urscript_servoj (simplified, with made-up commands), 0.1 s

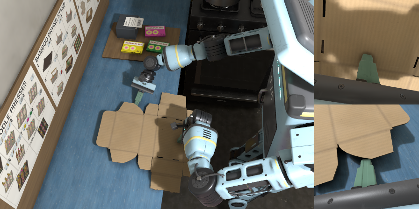R joints 62 14 -58 25 112 -55 -112, 617 -146 820, 28 72 -64, 95 -12 28, 0. L joints 65 15 -99 97 36 -79 93, 385 13 809, 34 1 -94, 1 -100 0, 0. Torso joints 520. Base. Camera 372 657 2048, 10 -55 -83, -99 -16 -1
right: servoj([1.0737, 0.2445, -1.0045, 0.4312, 1.9528, -0.9520, -1.9464])
right: rq_move(255)
left: servoj([1.1299, 0.2597, -1.7236, 1.6940, 0.6300, -1.3766, 1.6151])
left: rq_move(255)
set_torso([0.520])
set_base([0.000, 0.000, 0.0000])

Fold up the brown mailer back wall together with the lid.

right: servoj([1.0744, 0.2419, -1.0038, 0.4255, 1.9536, -0.9533, -1.9495])
left: servoj([1.1720, 0.2735, -1.7060, 1.7273, 0.6743, -1.4016, 1.6049])
left: rq_move(162)
set_base([0.000, 0.000, -0.0001])
